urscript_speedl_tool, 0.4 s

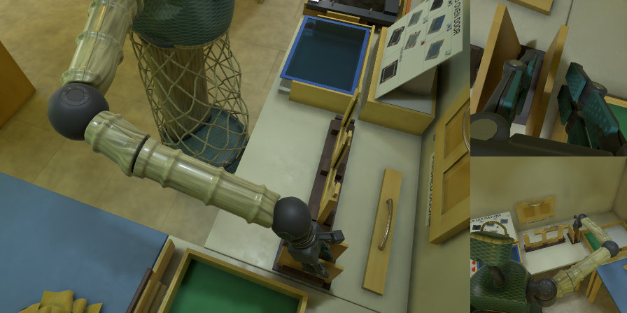R 210 846 215, 43 89 -16, -34 0 -94, 36. Camera 1003, 0 85 53, 100 0 0

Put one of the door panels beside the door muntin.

speedl(in_tool([0.002, 0.000, 0.000, 0.00, 0.00, 0.00]), a=5)
rq_move(254)
